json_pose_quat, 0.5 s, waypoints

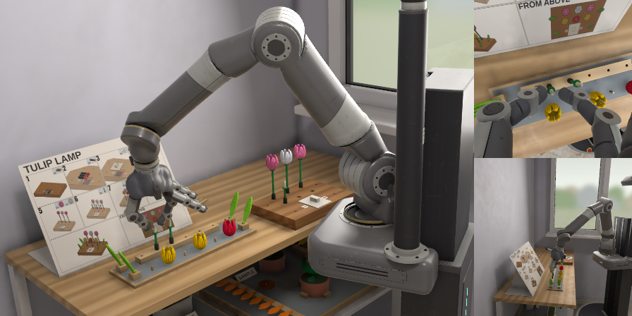R 592 123 910, 18 -26 -95, -60 -80 11, 15, tips 0 -20 176, 30 124 157, 0 18 178, -30 125 157. Base. Camera -342 1381 1608, 45 -83 -33, -89 -46 -6
{"arm": {"position": [0.592, 0.123, 0.910], "rotation": [0.097, 0.940, -0.304, 0.125], "gripper": 0.015, "thumb": [0.000, -0.020, 0.176], "index": [0.030, 0.124, 0.157], "middle": [0.000, 0.018, 0.178], "ring": [-0.030, 0.125, 0.157]}, "base": [0.000, 0.000, 0.000]}

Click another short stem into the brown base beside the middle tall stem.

{"arm": {"position": [0.592, 0.123, 0.894], "rotation": [0.093, 0.940, -0.304, 0.125], "gripper": 0.000, "thumb": [0.000, -0.012, 0.176], "middle": [0.000, 0.010, 0.178]}}
